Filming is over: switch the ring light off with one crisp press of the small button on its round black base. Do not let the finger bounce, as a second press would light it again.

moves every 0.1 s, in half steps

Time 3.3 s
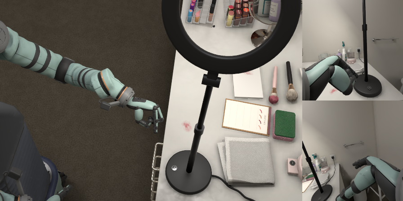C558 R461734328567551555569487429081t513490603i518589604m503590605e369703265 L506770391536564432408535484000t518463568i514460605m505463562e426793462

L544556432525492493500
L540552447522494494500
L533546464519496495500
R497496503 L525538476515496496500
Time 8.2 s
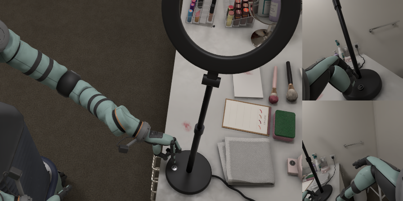C558 R461734328566550555569487429081t513490603i518589604m503590605e368703265 L519785376543574448411543487000t518463568i515462604m505463562e431789447

L483478510i500499500
L466460518i500499500
L445448531e487512520
L428440541i500499500e481516524
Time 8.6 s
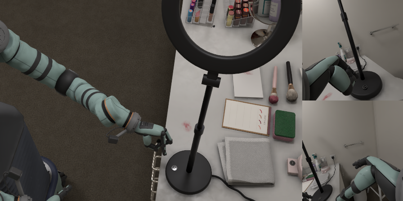C558 R461734327566550555569487429081t513490603i518589604m503590605e368703265 L510776381543574448411544487000t517463568i515463604m505463562e429791450

L418444545e473522521
L415452546i500499500
L426464540
L441474531
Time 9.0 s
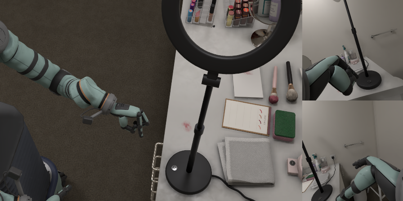C558 R461734328567550555569487429081t513490603i518589604m503590605e368703265 L493767390544574448411544487000t517463568i515463604m505463562e422797454

L465486520i499500500
L488494508
Li500499501
Li500498501
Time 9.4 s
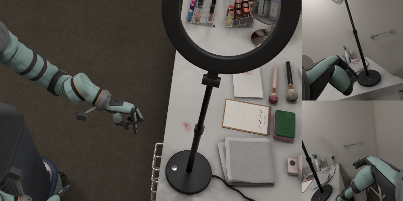C558 R461734328566550555569487429081t513490603i518589604m503590605e369703265 L491766392543574448411543487000t518463568i515462604m505463562e420798454

hold
Lt500500505i499492502m500500503
Lt499506523i499478504m499497517
Lt497525535i499463502m498479535
Lt496541529i502459499m498459537
